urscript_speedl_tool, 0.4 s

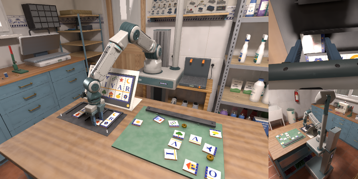R -226 515 678, 0 100 -1, 45 1 89, 49. Base. Camera 531, -1 43 90, 100 3 0

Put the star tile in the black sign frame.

speedl(in_tool([0.001, 0.030, 0.000, 0.00, 0.00, 0.00]), a=5)
rq_move(165)
set_base([0.000, 0.000, 0.000])
